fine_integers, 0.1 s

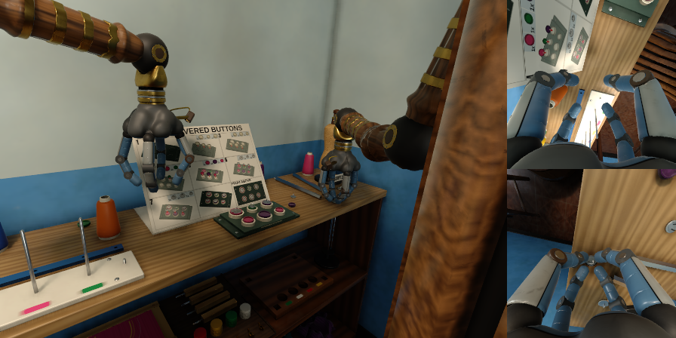R 560 -425 22, 0 0 -100, 93 -36 0, 23, tips 0 -21 179, 22 0 179, 0 22 179, -21 0 179. L 552 197 171, 0 0 -100, -32 -95 0, 70, tips 0 45 179, 45 0 179, 0 -45 179, -45 0 179. Base. Camera -100 281 392, 84 -45 -29, -46 -89 4
56003,-42499,2242,25939,17719,-67,2325,0,-2128,17926,2161,-30,17902,-28,2157,17901,-2122,12,17882,55220,19691,17080,30972,-5116,-19,6995,0,4458,17902,4505,-32,17935,-30,-4497,17905,-4480,-17,17919,0,0,0

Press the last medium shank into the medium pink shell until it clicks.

55975,-42490,1888,25911,17718,-30,2300,0,-2114,17920,2153,-31,17955,-33,2128,17830,-2131,4,17879,55198,19721,17078,30964,-5115,-19,6977,0,4382,17934,4464,-3,17920,-48,-4492,17919,-4466,13,17923,5,0,4
